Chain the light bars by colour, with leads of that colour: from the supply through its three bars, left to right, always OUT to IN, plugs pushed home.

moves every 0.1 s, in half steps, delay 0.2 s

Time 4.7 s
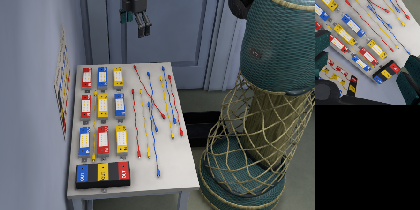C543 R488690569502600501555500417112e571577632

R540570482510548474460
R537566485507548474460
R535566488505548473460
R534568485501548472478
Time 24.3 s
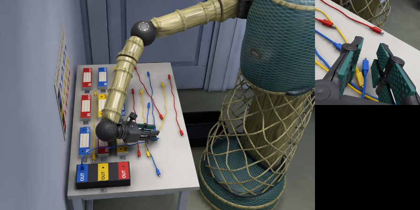C543 R507790527578547542547500412026e494716609

R507504498494492510500
R507506498494492510500
R506510500495494509500
R504510498
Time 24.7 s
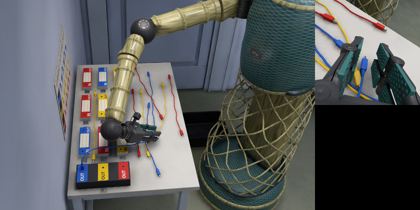C543 R508791526571555544553500415026e493713609

R501510498
R501512498
hold
hold
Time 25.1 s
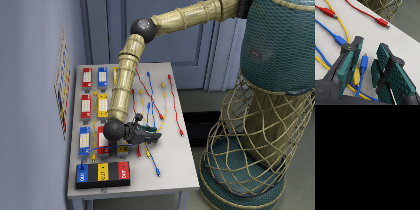C543 R509793526570557544554500416026e494713609

hold
hold
hold
hold
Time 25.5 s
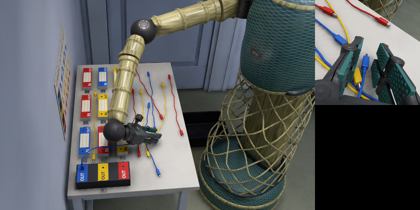C543 R509793526570557544554500416026e494713609

hold
hold
R500500500500500500474
hold
hold
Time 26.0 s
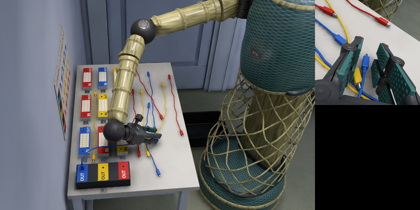C543 R509793526570557544554500416024e494713609

hold
hold
hold
R498478499
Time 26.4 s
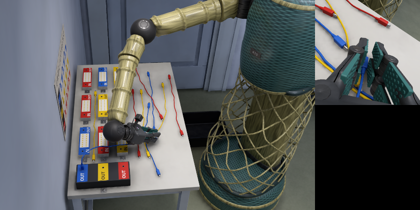C543 R509793526570557544554500416011e494713609

R490456496497500503500
R460446491492502515500
R431450485487504524500
R419464480480506535500
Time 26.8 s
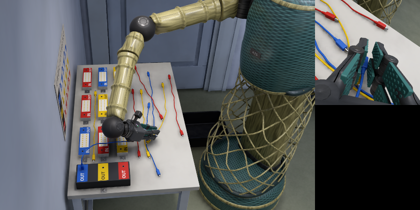C543 R505786525567561542553501415011e492708610

R418480481475508544500
R419486483473508549500
R421490481473508549500
R419492480475508550500
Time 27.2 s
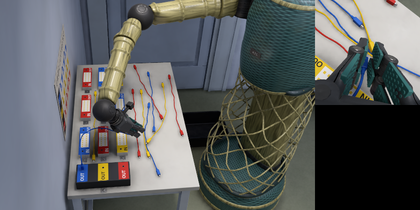C543 R487780521547584527548501412011e490696617

R418494479474508551500
R415494479475508553500
R418494479476508551500
R415496476476508551500
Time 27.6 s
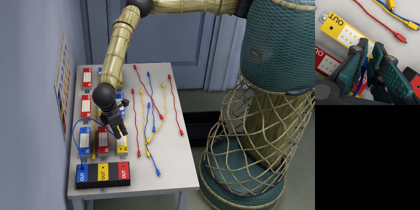C543 R467779516510599505542501409011e488686624

R413498475478506552500
R410500475481506549500
R412506473483506541500
R435516480490504523500
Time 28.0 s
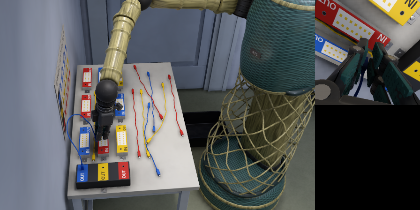C543 R450779511478597492537501407011e489681625

R461526490
R484520497499500504500
hold
hold
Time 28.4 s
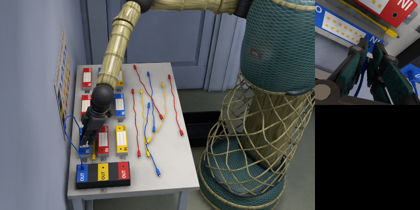C543 R439783508468594488535500406011e489683622

hold
hold
hold
hold
